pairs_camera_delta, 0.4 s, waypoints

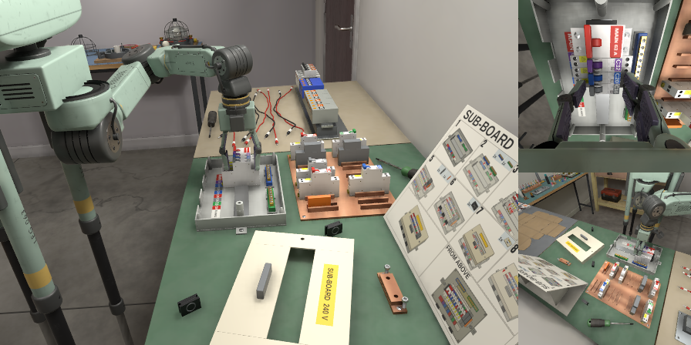R -44 -27 1021, 6 88 47, 100 -7 -1, 62. Base. Camera 527, -6 -88 -47

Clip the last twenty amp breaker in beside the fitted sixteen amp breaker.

position x=+21 y=-43 z=-29
